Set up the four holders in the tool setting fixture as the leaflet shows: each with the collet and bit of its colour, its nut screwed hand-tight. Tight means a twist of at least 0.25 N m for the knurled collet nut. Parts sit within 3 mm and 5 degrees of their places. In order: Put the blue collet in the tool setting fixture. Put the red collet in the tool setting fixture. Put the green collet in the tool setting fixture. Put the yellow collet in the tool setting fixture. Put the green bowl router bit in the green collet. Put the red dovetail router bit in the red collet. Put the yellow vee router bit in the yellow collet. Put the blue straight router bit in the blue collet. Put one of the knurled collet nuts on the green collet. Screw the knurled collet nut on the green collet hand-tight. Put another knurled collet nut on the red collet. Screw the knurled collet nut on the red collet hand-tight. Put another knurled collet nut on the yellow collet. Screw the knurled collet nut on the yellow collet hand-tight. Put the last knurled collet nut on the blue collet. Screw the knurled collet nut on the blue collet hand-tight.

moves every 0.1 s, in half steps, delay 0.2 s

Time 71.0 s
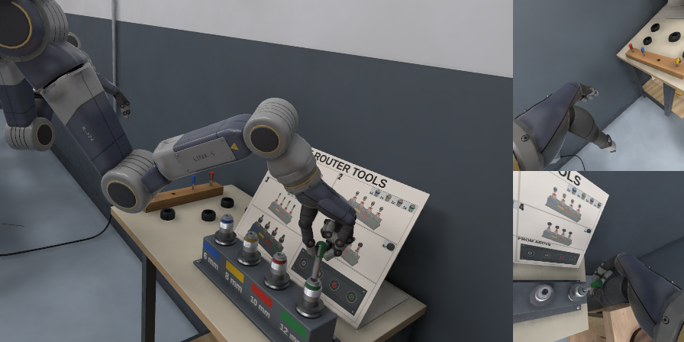C519 R537580392500600500599500515010t516534624i524560625m506559626r490543556l478542551e452567414 L386575561500600500411500454096t515512623i521394624m504394625r487393622l472396602e356578500

hold
hold
R500500498
R500502496
R498504496
R498504498
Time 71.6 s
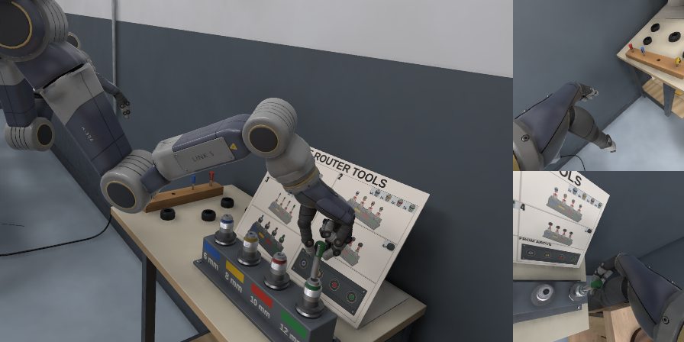C519 R537581392500600500599500515010t516534624i524560625m506559626r490543556l478542551e452567414 L386575561500600500411500454096t515512623i521394624m504394625r487393622l472396602e356578500

R498504500
R496506500
R496512500
R496516500
R498522500
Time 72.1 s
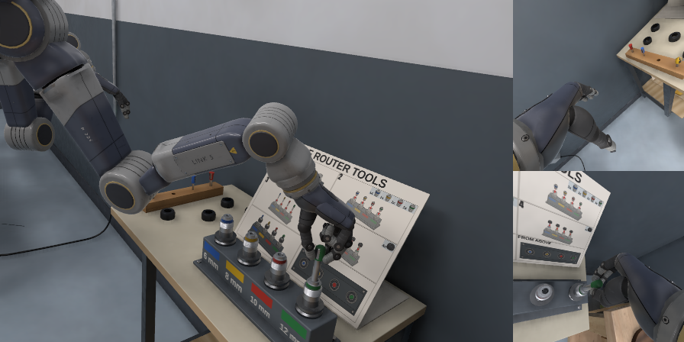C519 R537583391500600500599500515010t516534624i524560625m506559626r490543556l478542551e451568414 L386575561500600500411500454096t515512623i521394624m504394625r487393622l472396602e356578500

R498524500
R496522500
R496516500
R498510500
R496506500
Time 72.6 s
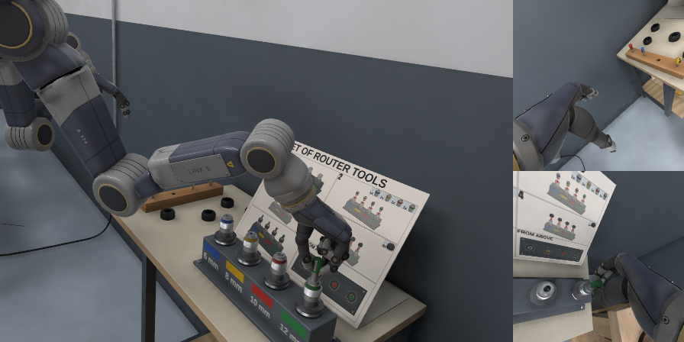C519 R537589391500600500599500515010t516534624i524560625m506559626r490543556l478542551e448570414 L386575561500600500411500454096t515512623i521394624m504394625r487393622l472396602e356578500

R496502500
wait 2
Rt501508498i499496499m500495498
Rt500499500i500499500m500499500
Rt500499500i500502500m500501500
Rt500498500i500503500m500503500
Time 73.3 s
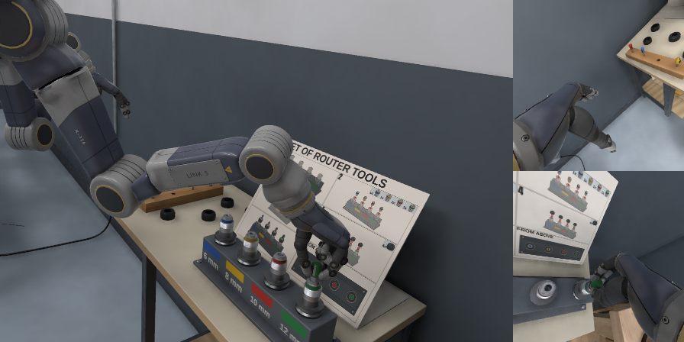C519 R537590392500600500599500515011t516534624i524560625m506559626r490543556l478542551e447570414 L386575561500600500411500454096t515512623i521394624m504394625r487393622l472396602e356578500

Rt500497500i500504500m500504500
Rt500492500i500508500m500510500r500499502l500499501
Ri500506500m500510499r500497503l501498505
Rm500506499r500498506l500499503
Rm500501500r500499504l501499505
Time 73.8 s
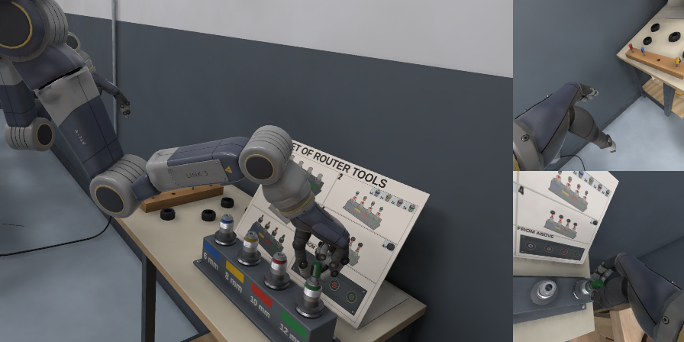C519 R536591392500600500599500515025t515527624i524567625m506567626r490542557l478541552e447570414 L386575561500600500411500454096t515512623i521394624m504394625r487393622l472396602e356578500

Rl501499504
Rr500500502
Rr500500502l500500502
Rr500500502
Rr500500502l500500501
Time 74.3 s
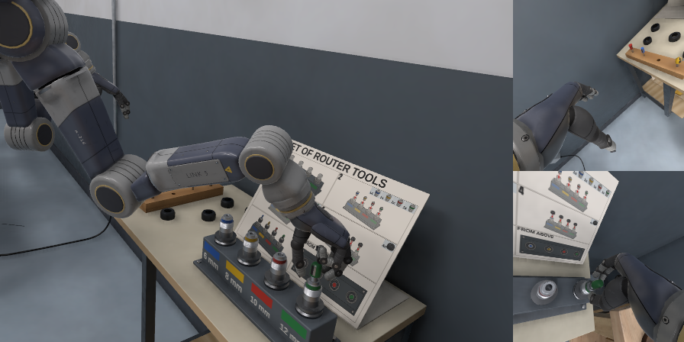C519 R536591392500600500599500515030t515524624i524569625m506570626r490540564l479539559e447570413 L386575561500600500411500454096t515512623i521394624m504394625r487393622l472396602e356578500

R498488500r500500502
R498468500
R491458517500496500500
R481462547500486500500
R471476576500480500500
R466488591500478500500
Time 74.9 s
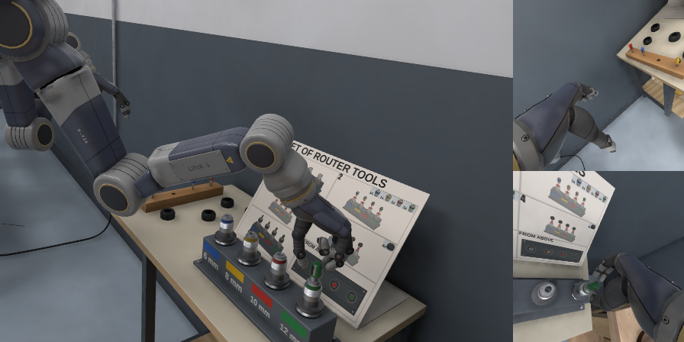C519 R535584394500600500598500517030t515524624i524569625m506570626r490540566l478539559e448569415 L386575561500600500411500454096t515512623i521394624m504394625r487393622l472396602e356578500

R460498597500478500500
R458502597500480500500
R456504595500480500500
R456506595502480500500
R456508593502480500500
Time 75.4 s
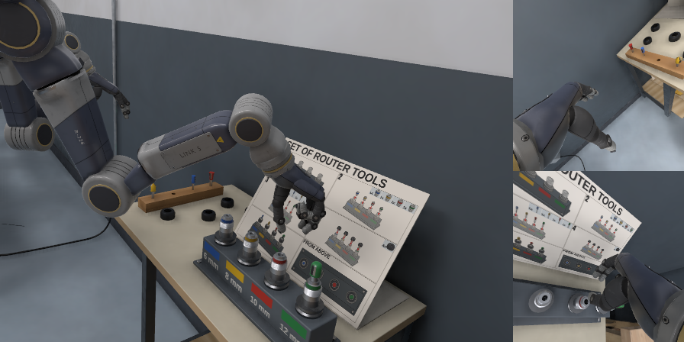C519 R526582420500600499593500537030t515524624i524569625m506570626r490540566l478539559e438574418 L386575561500600500411500454096t515512623i521394624m504394625r487393622l472396602e356578500

R456508593500480502500
R454508593500482502500
R454510593500482500500
R456510593502482500500
R456508593502482500500
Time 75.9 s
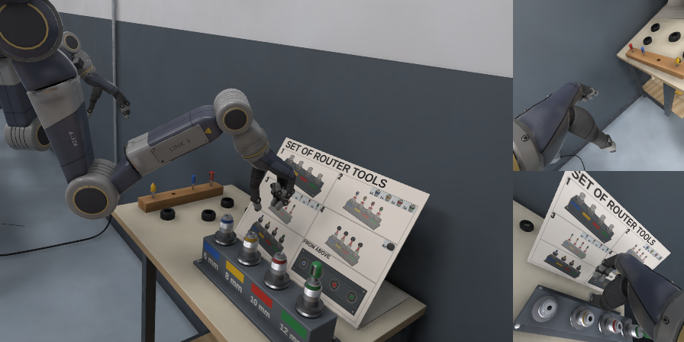C519 R514585446500600499585500553030t515524624i524569625m506570626r490540566l478539559e430576419 L386575561500600500411500454096t515512623i521394624m504394625r487393622l472396602e356578500

R456510593500482500500
R456510595500482500500e491498519
R458510595502482500500
R460510595502482500500
R460512593500482500500
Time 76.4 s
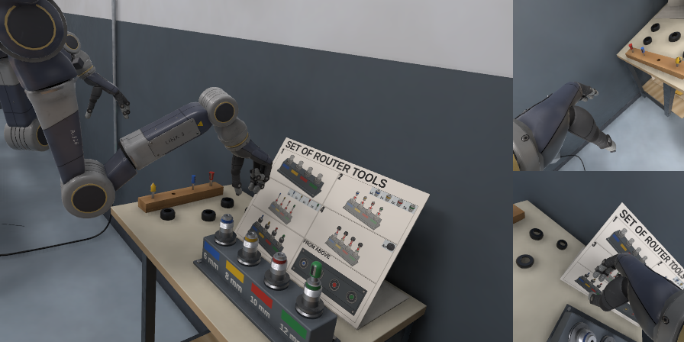C519 R502588473500600499574500567030t515524624i524569625m506570626r490540566l478539559e426576423 L386575561500600500411500454096t515512623i521394624m504394625r487393622l472396602e356578500

R462514595500482500500
R462514595502480500500
R462514595502482500500
R464516595502482500500
R466516595502482500500
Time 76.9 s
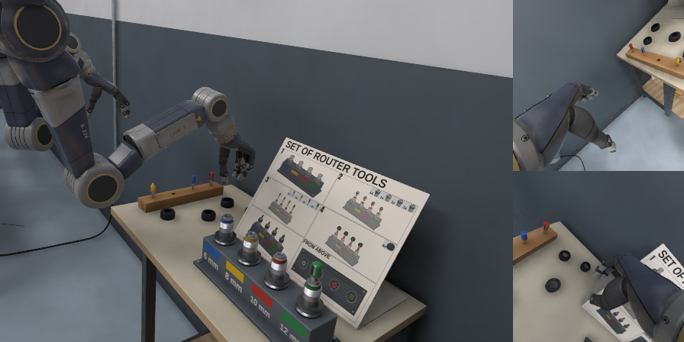C519 R492592500500600500561500579030t515524624i524569625m506570626r490540566l478539559e429574430 L386575561500600500411500454096t515512623i521394624m504394625r487393622l472396602e356578500

R466518595502482500500
R466520597500482500500
R466522595500482500500
R468522590502482500500
R471522580502484498500
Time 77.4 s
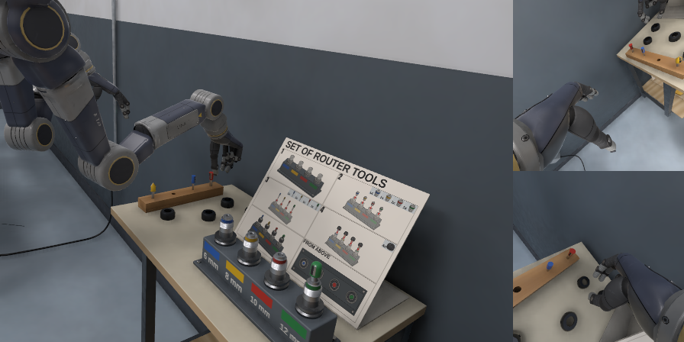C519 R483597527500600499547501588030t515524624i524569625m506570626r490540566l478539559e433567442 L386575561500600500411500454096t515512623i521394624m504394625r487393622l472396602e356578500

R476520566502488498500
R481516549
R486512535
R491508521502500500500
R497502508
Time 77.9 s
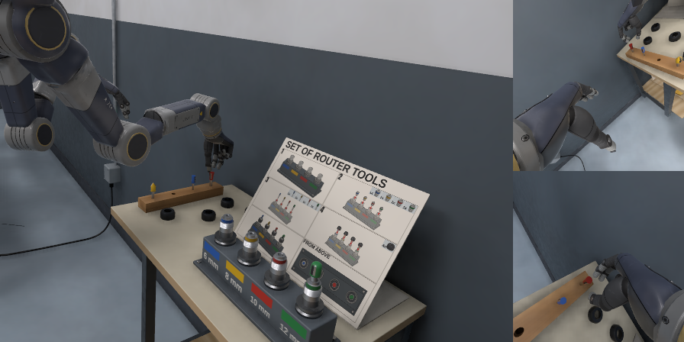C519 R476603546500600499537501593030t515524624i524569625m506570626r490540566l478539559e434559452 L386575561500600500411500454096t515512623i521394624m504394625r487393622l472396602e356578500

hold
hold
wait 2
R500498496
R502498494
hold
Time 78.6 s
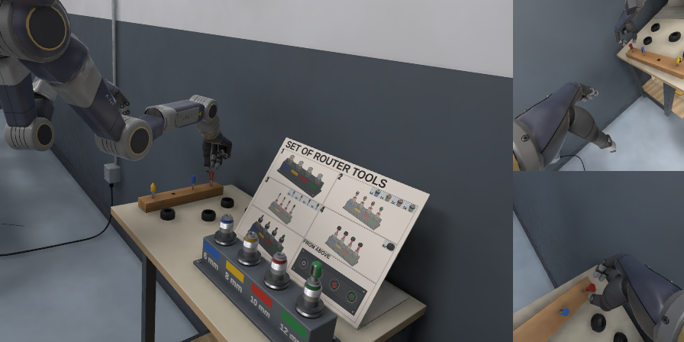C519 R475604548500600500537500593030t515524624i524569625m506570626r490540566l478539559e434559453 L386575561500600500411500454096t515512623i521394624m504394625r487393622l472396602e356578500

hold
hold
R500508496
R500520496
R500526496
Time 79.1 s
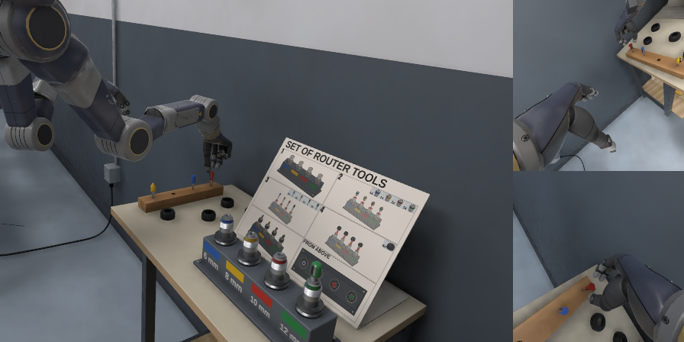C519 R475605548500600500537500593030t515524624i524569625m506570626r490540566l478539559e434559453 L386575561500600500411500454096t515512623i521394624m504394625r487393622l472396602e356578500

R500528498
R500526498
R500522496
R498512496
hold
